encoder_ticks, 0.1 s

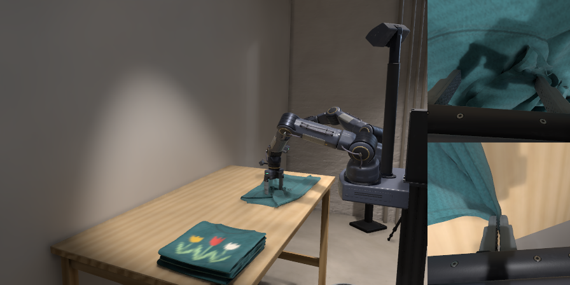R joints 39 63 38 54 -55 49 -91, 678 -436 109, 38 0 -93, 93 0 38, 3. L joints -1 75 28 76 -61 57 35, 530 8 24, 0 0 -100, -37 -93 0, 108. Torso joints 585. Base. Camera -111 1884 604, 47 -87 -16, -88 -48 0
2487,2762,2480,2658,1417,2608,1014,3,2037,2899,2370,2908,1353,2691,2446,108,585,0,0,2048

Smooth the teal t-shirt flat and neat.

2498,2759,2498,2671,1396,2625,1030,2,2036,2899,2369,2908,1353,2691,2446,108,585,0,0,2048
